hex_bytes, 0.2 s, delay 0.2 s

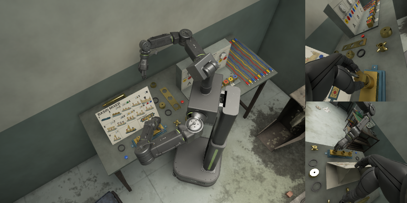R -155 1350 1068, 0 100 0, -24 0 -97, 70, tips 12 -2 105, 20 80 105, 5 80 105, -8 34 56, -18 33 49. L -85 1592 769, 1 100 -1, -28 0 -96, 20, tips 12 -22 104, 18 -55 105, 4 -54 105, -8 -36 47, -18 -36 43. Base. Camera 1692, -7 85 52, 100 8 0

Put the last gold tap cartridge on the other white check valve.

80080080080080080020B8008008008008008008008008008008008008008008007E27EC8267EC7DF80DF28800800800800800800800800800800800800800800800800800800
